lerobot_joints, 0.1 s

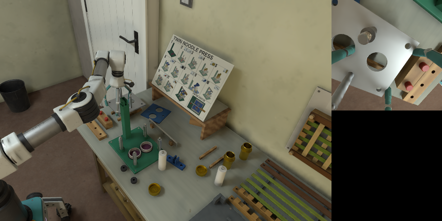R joints 117 -12 -92 58 106 -96 -126, 657 197 67, -11 -3 -99, -96 -27 11, 118, tips 0 -73 199, 53 34 200, -51 33 200. Torso joints 154. Base. Camera 441 -853 929, 34 69 -64, 91 -41 4
{"j1.pos": 116.6, "j2.pos": -11.6, "j3.pos": -91.8, "j4.pos": 57.9, "j5.pos": 105.9, "j6.pos": -95.8, "j7.pos": -125.7, "grip.pos": 68, "thumb_x.pos": 0.0, "thumb_y.pos": -72.9, "thumb_z.pos": 198.6, "index_x.pos": 52.6, "index_y.pos": 34.0, "index_z.pos": 200.3, "middle_x.pos": -51.1, "middle_y.pos": 33.3, "middle_z.pos": 200.1, "t1.pos": 154.3, "forward.pos": 0.0, "left.pos": 0.0, "turn_left.pos": 0.0}

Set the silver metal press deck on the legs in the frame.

{"j1.pos": 122.4, "j2.pos": -13.3, "j3.pos": -88.8, "j4.pos": 52.7, "j5.pos": 109.0, "j6.pos": -101.1, "j7.pos": -127.7, "grip.pos": 59, "thumb_x.pos": 0.0, "thumb_y.pos": -46.1, "thumb_z.pos": 199.6, "index_x.pos": 41.0, "index_y.pos": 16.2, "index_z.pos": 200.3, "middle_x.pos": -41.2, "middle_y.pos": 17.0, "middle_z.pos": 199.4, "t1.pos": 154.4, "forward.pos": 0.1, "left.pos": 0.0, "turn_left.pos": 0.0}
